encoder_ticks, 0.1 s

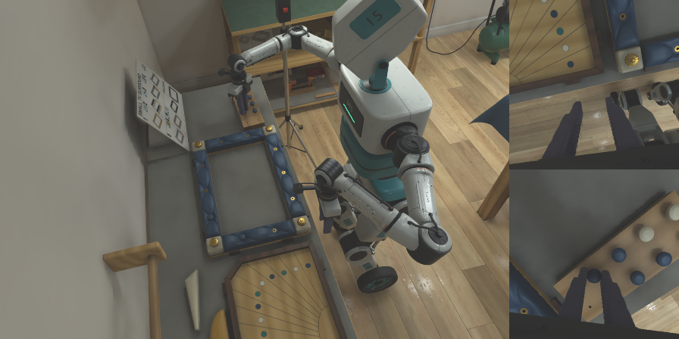R joints 77 69 -79 89 -94 89 64, 465 -443 61, 0 0 -100, -71 -71 0, 22. L joints 92 74 -73 128 102 -105 51, 333 309 176, 0 0 -100, -8 -100 0, 38. Torso joints 343. Base. Camera 586 918 1242, -6 -64 -76, -97 21 -10
2930,2839,1153,3065,974,3065,2781,22,3089,2894,1221,3504,3210,857,2624,38,343,0,0,2048

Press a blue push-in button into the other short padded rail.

2996,2837,1138,3072,998,3114,2769,0,3089,2894,1221,3504,3209,858,2624,38,343,0,0,2048
